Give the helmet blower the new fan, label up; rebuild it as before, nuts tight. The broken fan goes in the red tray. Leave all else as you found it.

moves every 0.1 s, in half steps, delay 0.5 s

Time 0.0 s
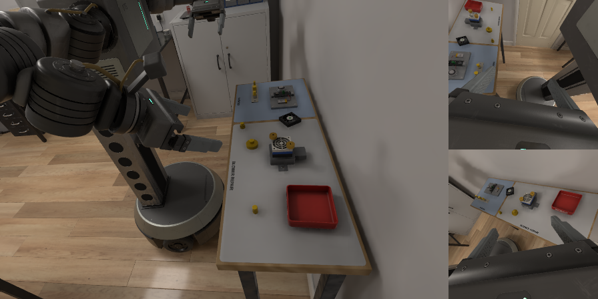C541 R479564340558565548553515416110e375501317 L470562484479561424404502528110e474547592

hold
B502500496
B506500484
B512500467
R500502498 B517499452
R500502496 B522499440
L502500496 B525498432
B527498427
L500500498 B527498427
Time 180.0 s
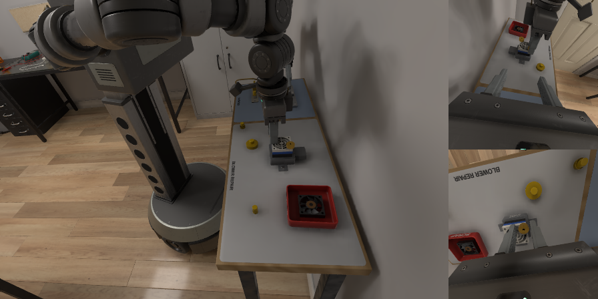C541 R516602371500600500504500600034e470510339 L525587409493553416400500509064e538570526

R494444494500496500513
R485430481500490500500e470436491
R470428461500480500514e453426480
R457436442500470500500e438436465
R447442428500462500513e428452453
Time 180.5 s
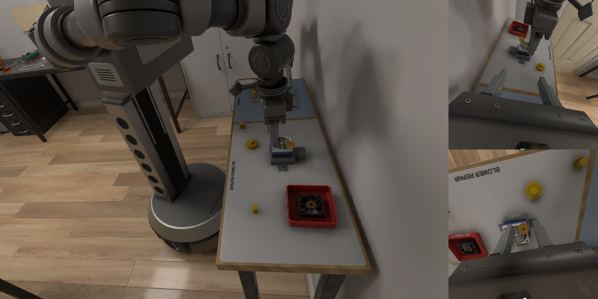C541 R516601371500600500504500600042e470510339 L525587409493553416400500509064e538570526

R445444422500460500500e424458453
R451450430500464500508e430466463
R459458444500470502500
R474474465500480502500
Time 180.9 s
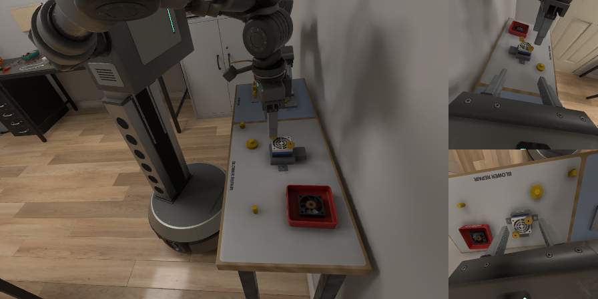C541 R513588367500600500497500600069e464498337 L525587409493553416400500509064e538570526

R489488484
hold
R500500500
hold
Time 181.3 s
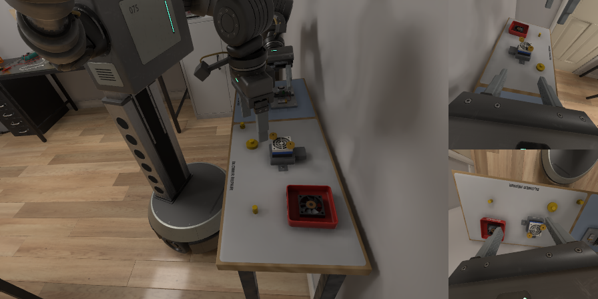C541 R503577352501600500470500595090e448489328 L525587409493553416400500509064e538570526

hold
hold
hold
hold
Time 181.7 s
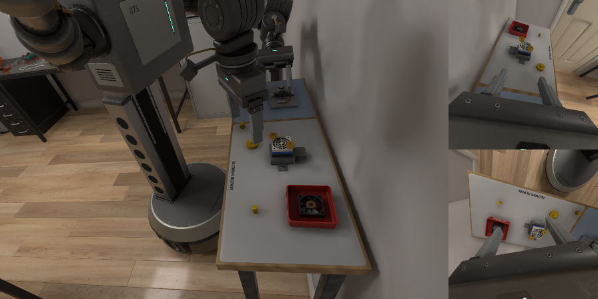C541 R499573348500600500461500592090e444488326 L525587409493553416400500509064e538570526

hold
hold
hold
hold
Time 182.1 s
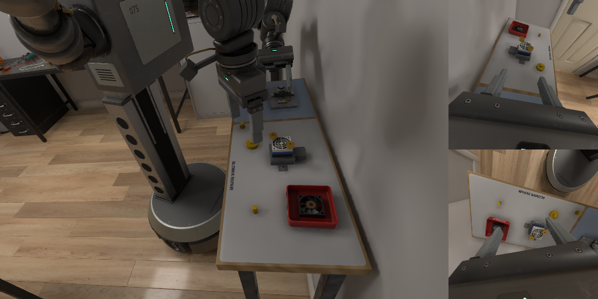C541 R499573348500600500462500592090e444488326 L525587409493553416400500509064e538570526

hold
hold
hold
hold
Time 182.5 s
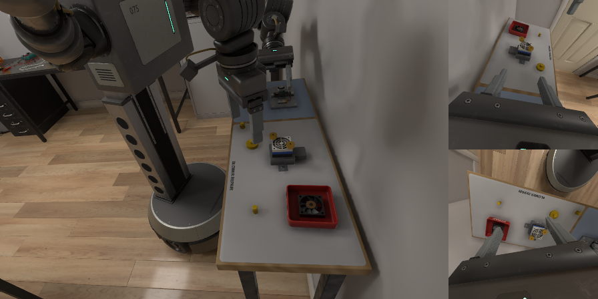C541 R499573348500600500462500592090e444488326 L525587409493553416400500509064e538570526

done
